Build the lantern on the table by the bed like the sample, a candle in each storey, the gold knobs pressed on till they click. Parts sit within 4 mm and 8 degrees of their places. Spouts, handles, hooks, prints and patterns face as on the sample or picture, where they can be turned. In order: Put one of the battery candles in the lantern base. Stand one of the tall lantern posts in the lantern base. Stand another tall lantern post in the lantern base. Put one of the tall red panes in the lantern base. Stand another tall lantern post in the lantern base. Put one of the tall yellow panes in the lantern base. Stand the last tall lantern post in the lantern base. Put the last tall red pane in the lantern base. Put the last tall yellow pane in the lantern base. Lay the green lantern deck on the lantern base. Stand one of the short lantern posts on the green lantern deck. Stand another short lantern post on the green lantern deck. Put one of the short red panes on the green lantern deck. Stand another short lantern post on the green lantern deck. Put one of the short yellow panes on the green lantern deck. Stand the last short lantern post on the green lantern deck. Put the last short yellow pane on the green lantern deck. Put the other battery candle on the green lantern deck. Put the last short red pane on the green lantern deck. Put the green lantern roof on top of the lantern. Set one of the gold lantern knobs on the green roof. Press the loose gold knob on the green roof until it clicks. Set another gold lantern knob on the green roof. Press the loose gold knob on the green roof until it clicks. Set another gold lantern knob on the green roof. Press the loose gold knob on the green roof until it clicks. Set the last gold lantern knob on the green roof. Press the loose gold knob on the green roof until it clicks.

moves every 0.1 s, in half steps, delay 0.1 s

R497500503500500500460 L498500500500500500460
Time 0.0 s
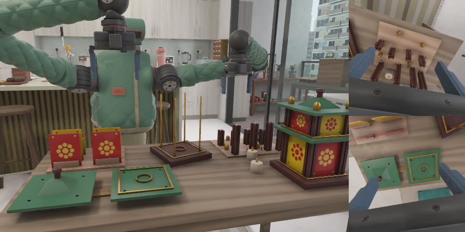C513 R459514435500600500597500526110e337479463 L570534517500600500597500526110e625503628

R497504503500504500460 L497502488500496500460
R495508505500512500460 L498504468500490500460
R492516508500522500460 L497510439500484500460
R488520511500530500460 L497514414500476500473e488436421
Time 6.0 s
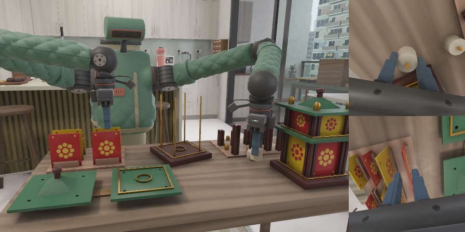C513 R447554450500600500520500402020e323482468 L567566439500600500552500585034e607484557

L460394523500510500500e487460505
L452402529500510500500e486462503
L441410534502514500500e486464503
L435418537502516500500e486468502
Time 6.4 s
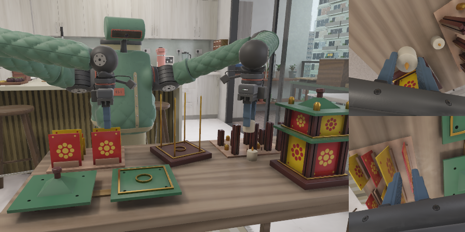C513 R447554450500600500521500402020e323482468 L559545444500600499558500581034e606476562

L427422544500518500500e486468502
L423432547500518502500e486468502
L418438550500520502500e483468498
L416446550502520500500
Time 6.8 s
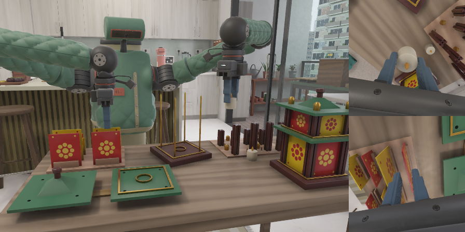C513 R447554450500600500520500402020e323482467 L544529453500600500569500573034e604468565

L412450551500520500500
L408454552500520500500
L409462554500522500500e478472485
L407468555502524500500e475468484
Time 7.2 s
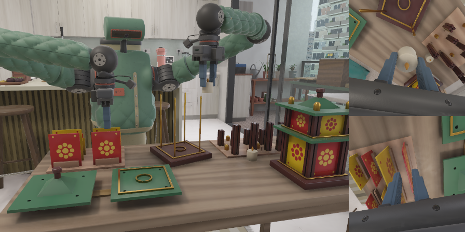C513 R447554450500600500520500402020e323482467 L526519464500600500579500562034e601462565

L412488551500522502500e477478481
L427512544500518502500
L452526529
L479528514500504500500
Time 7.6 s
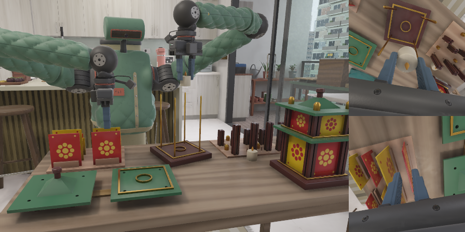C513 R447554450500600500521500402020e323483467 L509518473500600500587500549034e598459563

L495520505
hold
hold
hold
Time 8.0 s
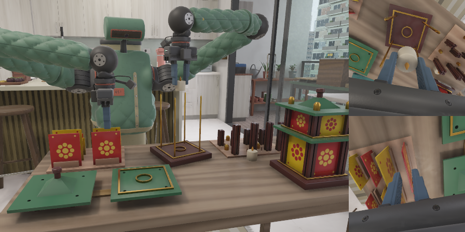C513 R447554450500600500521500402020e323483467 L508521474500600500587500549034e598460562

L499520502
L500544500
L500570500e502524477
L500588500500500502500e504528474
